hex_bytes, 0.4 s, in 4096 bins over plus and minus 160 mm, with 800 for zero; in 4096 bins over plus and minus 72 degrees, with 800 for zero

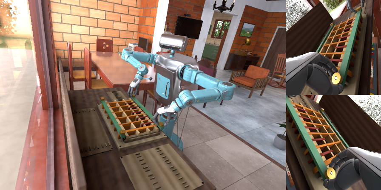R -11 517 1159, -1 100 1, -65 0 -76, 33, tips 15 23 124, 24 70 125, 6 71 125. L 178 516 791, 1 100 -1, 98 -1 -19, 33, tips 14 -23 124, 24 -71 125, 6 -71 126. Base. Camera 586, 5 40 92, 99 -13 0

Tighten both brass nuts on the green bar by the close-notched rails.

7F77FA80C80380043AA7080080080080080080080080080080B7F680280180043AA71800800800800800800800800800800800800
